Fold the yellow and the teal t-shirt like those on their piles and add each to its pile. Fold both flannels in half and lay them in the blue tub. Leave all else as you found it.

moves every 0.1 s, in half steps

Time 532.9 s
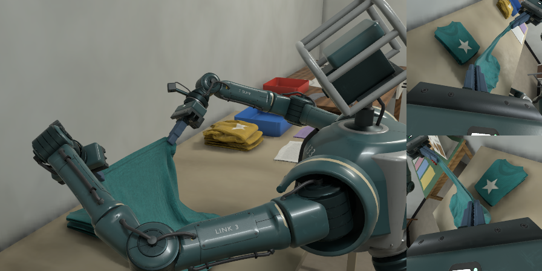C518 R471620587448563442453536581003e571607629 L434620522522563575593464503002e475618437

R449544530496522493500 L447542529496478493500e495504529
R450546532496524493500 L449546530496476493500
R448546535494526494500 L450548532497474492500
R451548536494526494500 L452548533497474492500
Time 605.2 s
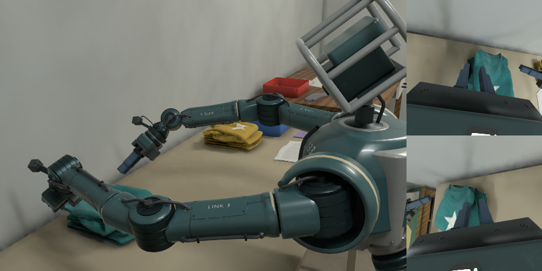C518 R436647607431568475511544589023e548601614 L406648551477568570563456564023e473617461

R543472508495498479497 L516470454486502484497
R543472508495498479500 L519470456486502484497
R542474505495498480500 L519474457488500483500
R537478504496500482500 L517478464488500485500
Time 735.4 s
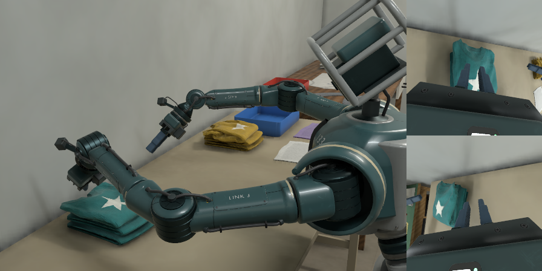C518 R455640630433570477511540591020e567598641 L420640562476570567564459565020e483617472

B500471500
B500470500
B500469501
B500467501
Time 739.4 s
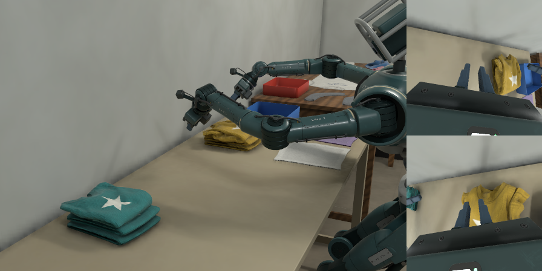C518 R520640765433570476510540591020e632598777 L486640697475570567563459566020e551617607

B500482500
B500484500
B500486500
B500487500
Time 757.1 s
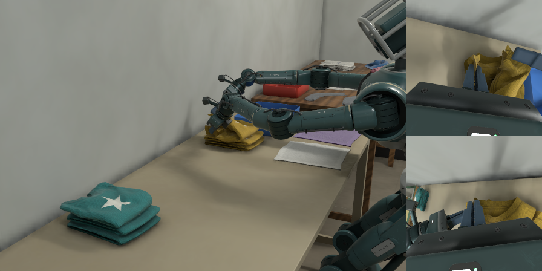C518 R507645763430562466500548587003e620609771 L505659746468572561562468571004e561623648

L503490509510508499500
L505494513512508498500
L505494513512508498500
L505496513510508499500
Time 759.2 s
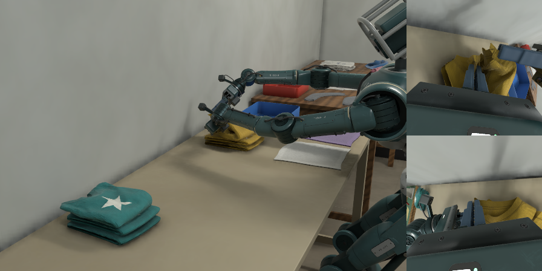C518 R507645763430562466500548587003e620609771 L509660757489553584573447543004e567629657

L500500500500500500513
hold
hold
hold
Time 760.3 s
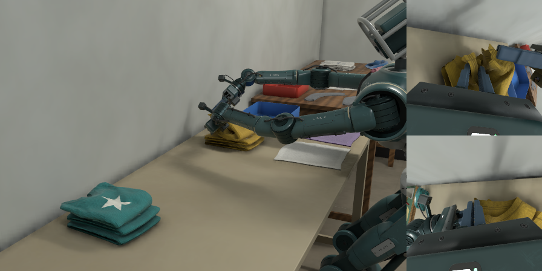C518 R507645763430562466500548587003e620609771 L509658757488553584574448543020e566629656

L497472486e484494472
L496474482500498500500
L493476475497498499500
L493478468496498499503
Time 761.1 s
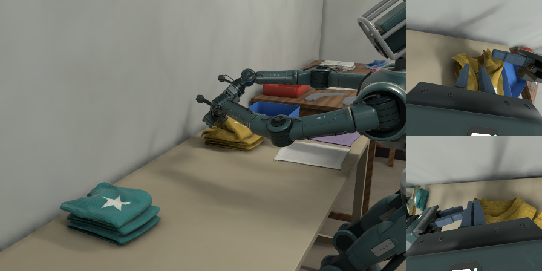C518 R507645763430562466500548587003e620609771 L506649744485557581571449549023e560627642

L490488459494496500500
L490490459494496500504
L493492460493496498500
L492492458494496500505
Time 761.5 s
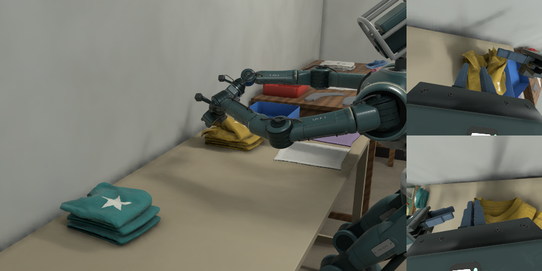C518 R507645763430562466500548587003e620609771 L504647735483561577569451554028e558626634

L493494460496498499500
L493496462496498499500
L495498468496498499500
L494500470496496499500
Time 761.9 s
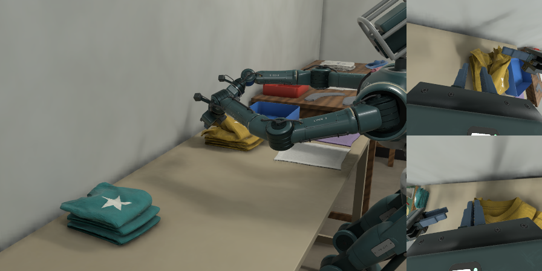C518 R507645763430562466500548587003e620609771 L503647727482563575568453556028e558625627

L496500482497498499500
Le497492492
hold
hold
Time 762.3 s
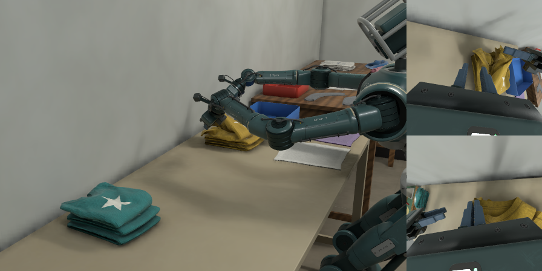C518 R507645763430562466500548587003e620609771 L502647726481564574567453557028e557624625

hold
R499502496502500499500
R496502493506504498500
R495502491506504498500
R495502491506504498500
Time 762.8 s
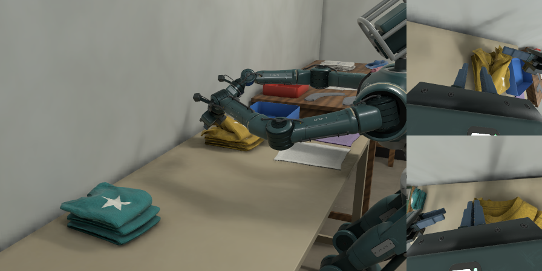C518 R506645762430564469502546589003e619608770 L502647725481564574567453557028e557624625

R494502494506506498500
R495502491506506498500
R495504491506504498500
R495504491506504498500
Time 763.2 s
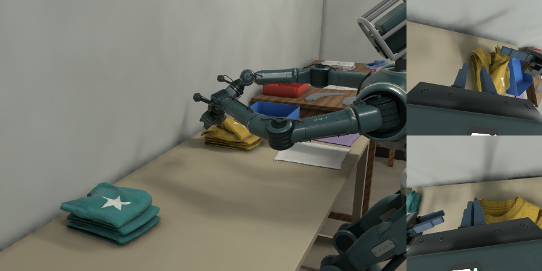C518 R505646760430566474506542591003e618606769 L502647726481564574567453557028e557624625

R494504494506506498500
R494504494508506497500
R496504493508506497500
R496506493506506498500
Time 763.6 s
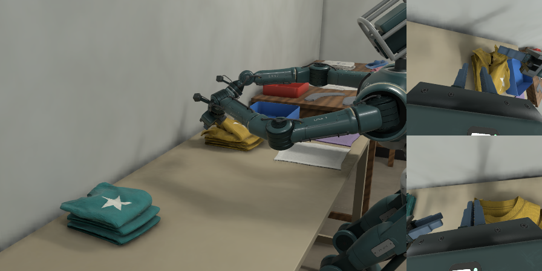C518 R504647759430568481511537592003e617604767 L502647726481564574567453557028e557624625

R496508493506504498500
R494506494506504500500
R494506494508506499500
R494506494508506497500
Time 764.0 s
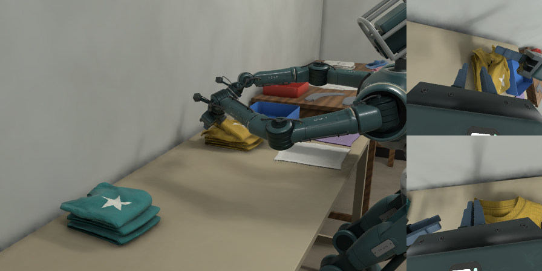C518 R502648757430570487515532593003e616603765 L502647726481564574567453557028e557624625

R496508493506506498500
R497510497506506498500
R497512497506504498500
R495510498506504500500
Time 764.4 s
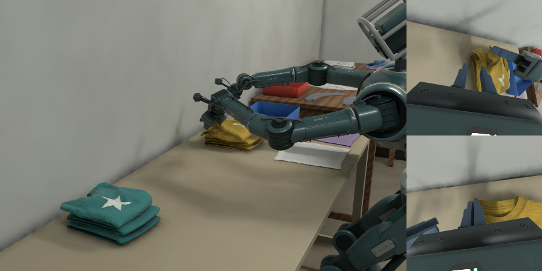C518 R501650756430571492519528594003e614603762 L502647726481564574567453557028e557624625

R495510498506504500500
R495510498506504498500
R495510498506506498500
R496510499506506498500
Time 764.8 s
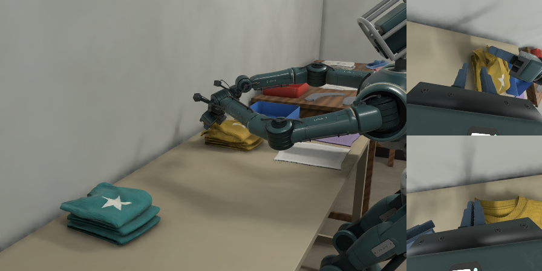C518 R500652756431572498522524594003e613603759 L502647726481564574567453557028e557624625

R497510499506504500500
R499512503504504499500
R499512503504504499500
R499512503506504498500
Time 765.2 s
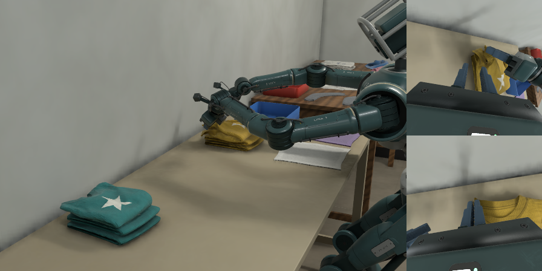C518 R500654756431572502525521595003e612603757 L502647726481564574567453557028e557624625

R499512503506506500500
R499512504506506498500
R499512504506504498500
R499512504504504499500
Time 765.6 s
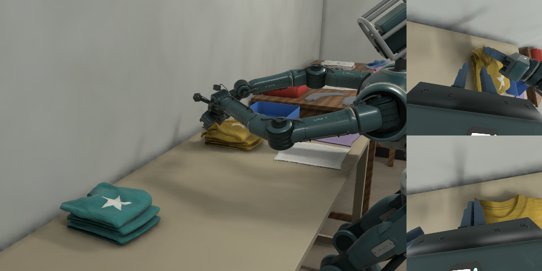C518 R500657757432573508529516594003e611604755 L502647726481564574567453557028e557624625

R499510504504504499500
R499510504504504499500
R500512506504504499500
R500512506504504501500
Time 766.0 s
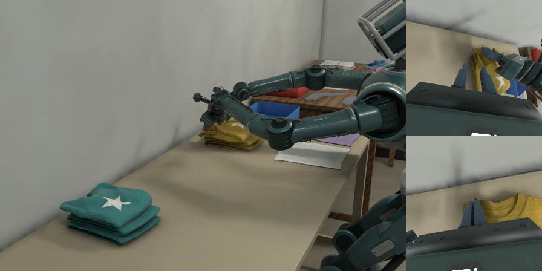C518 R500659757433573512531514594003e610605753 L502647726481564574567453557028e557624625

hold
R498502501502500499500
hold
R500500500
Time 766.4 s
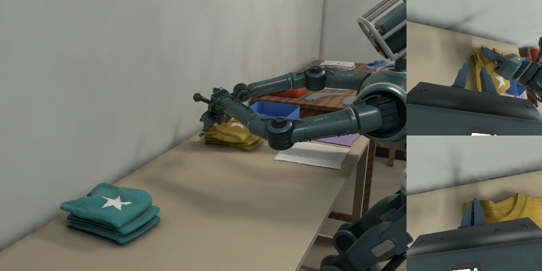C518 R499660758433573513532513594003e610606753 L502647726481564574567453557028e557624625

hold
hold
hold
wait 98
R500500500500500500519
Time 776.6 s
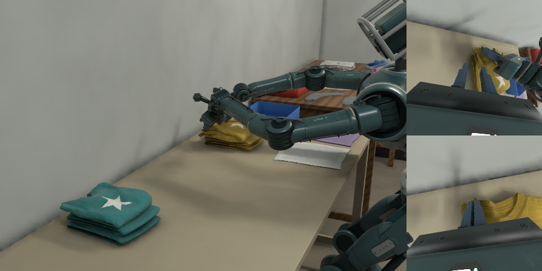C518 R499660758433573513532513594003e610606753 L502647726481564574567453557028e557624625

hold
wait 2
R500500500500500500497
R500500500500500500490
R500500500500500500490
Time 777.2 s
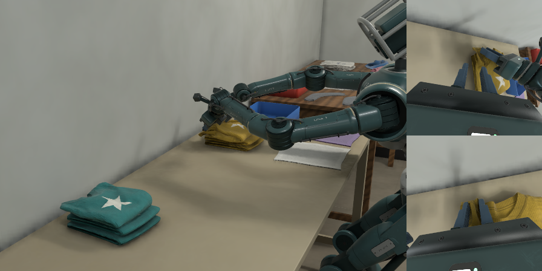C518 R499660758433573513532513594022e610606753 L502647726481564574567453557028e557624625

R500500500500500500490
hold
R500500500500500500506
hold
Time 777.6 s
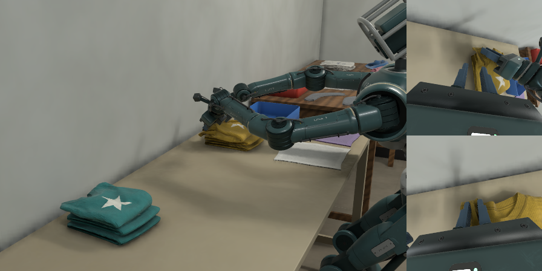C518 R500660758433573513532513594021e610606753 L502647726481564574567453557028e557624625

hold
hold
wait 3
R504492499500500500503 L501498497498500501500
R511472496499500498500 L504496494496502501500
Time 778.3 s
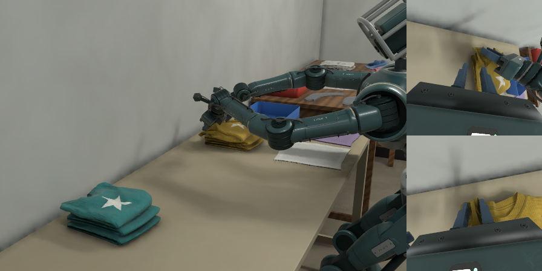C518 R500659758433573513532513594025e610605753 L502646725481565574567453558028e557624625

R521454495499500496500 L509492490494502502500
R532448495500498494500 L517490488493504504500
R540450495504492492500 L525488487489506506503
R554450496507488489500 L533484485486508509500
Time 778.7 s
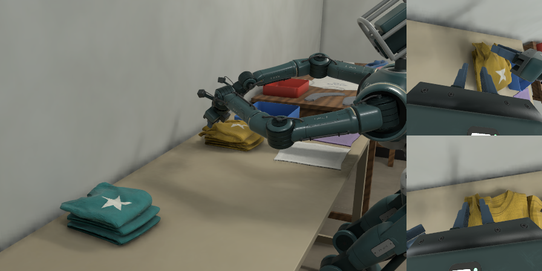C518 R507648756436576512529510595025e615594760 L507644723482569570571460558031e557622623

R565454499508484487505e540436541 L540482480482510510500
R575458502510482486500 L550482479482510510500
R577470501512482485503 L552486478482512510500
R577486501511480483500 L554494479482516510500
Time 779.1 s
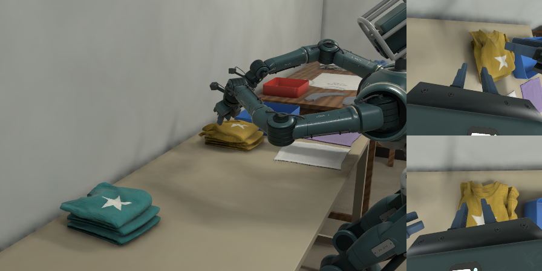C518 R523640756442581510517500599031e624581769 L517641718481576562578473556031e556619618

R578496499509476484500 L554500479480518511500
R577502497509474484500 L557502480480520509500
R579504496509474484500 L559502480482522508503
R578504494509474484500 L561504481482522508500
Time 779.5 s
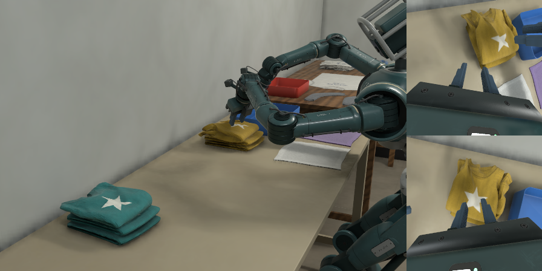C518 R540640756450586506498492600031e634576778 L530641714484583554588486546034e556616615

R578504494509472484503 L562504483482522508500e499484496
R579504496511472483500 L562504485480522509500e498482501
R577504497511472483500 L562504483480522509500e498480501
R578506494511472482500 L564506484480524509500
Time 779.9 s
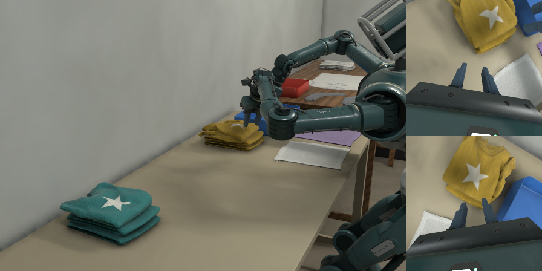C518 R557641755459591504476485596034e643574783 L543642711486589544595499532034e556613614

R578506494509474482500 L562504485481524507500
R578506492509474484500e537488515 L564504484479522507500
R578504492509472484503e536488513 L564504482480522509503
R575506491507472485500e537494515 L564506482483524506500
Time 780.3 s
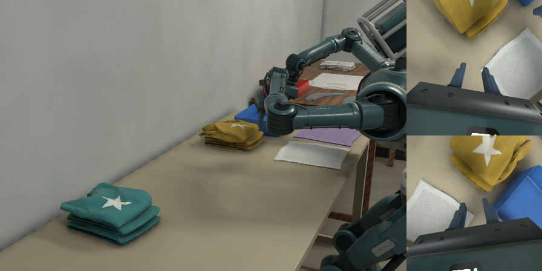C518 R573642753469595504455482588037e652571787 L557643707487594533598508515037e555610616

R573508490506472485500e535500515 L560506484484526503500
R570510489504470486500e536504517 L560508484485526501500
R570512489502470487500e536508517 L560512484485524499500
R568516487501472489500e533510516 L560516484485524499500
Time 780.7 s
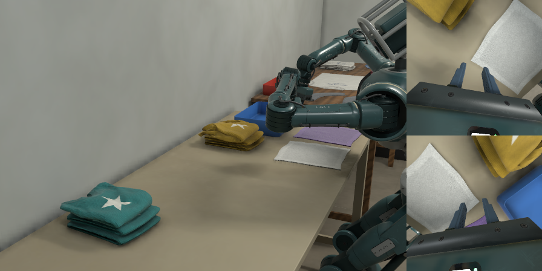C518 R589644750478598500436485575037e660572791 L570645704492597524599509496037e555608619

R564518489501472489500 L556516483487524498500
R561520487501472489500 L554516484489524498500
R561520487501474489503 L552518484489522499500
R559520488501476489500 L552518484487522500500
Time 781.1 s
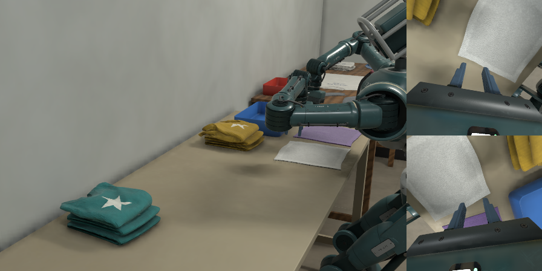C518 R602648748485599497421490561040e666575794 L582649700496599516597508478037e555609623

R555522487501476491500 L550520485487522498500
R551522489501476491500 L544520487489520498500
R547520490501478491500e511502502 L542518488491518499503
R545518489501480491500e509500501 L540516488491516499500
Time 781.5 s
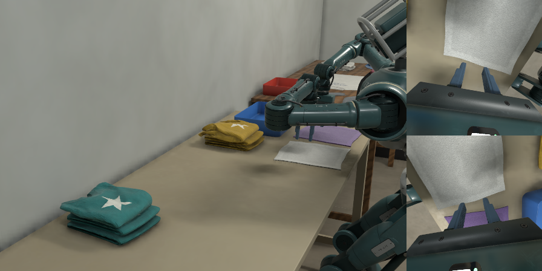C518 R613653745492600497411495546040e670577796 L591653698498600509593505464040e555610628

R535514490502484493500 L532514489492514501500
R520510495 L517508494
hold
hold
hold
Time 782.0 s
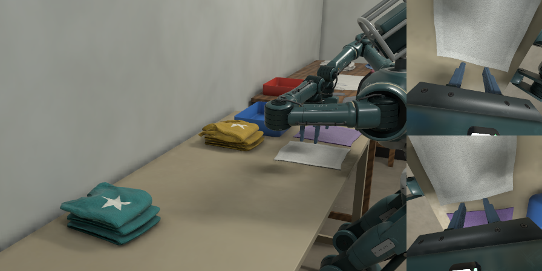C518 R616654744495600497409496541040e670578796 L595654696498600506591504459040e556611630

hold
R498522501 L500522500499500498500
R498546501499500498500 L498546501
R496560501499498498500e475536508 L499562503497500499500
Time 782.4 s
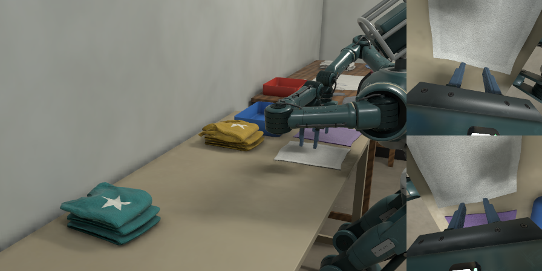C518 R616661744496600497409497541040e668580797 L594661697499600505591503459040e556613630

R496562501e475544508 L499564503497500499500
R498560501501500497500e475538507 L501562502
R498552501e479534505 L500552500499498498500
R497532499 L500532500
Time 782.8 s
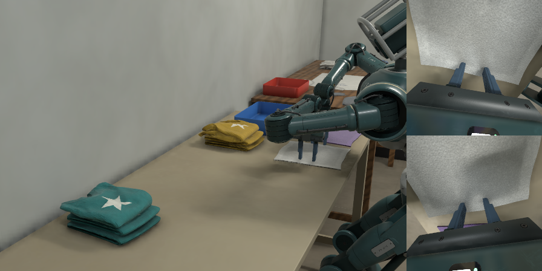C518 R615673745497600497409499541040e663588798 L594673697501600504591501460040e557620630

hold
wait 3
L500500500
R500502500 L500502500
R500504500 L500506500
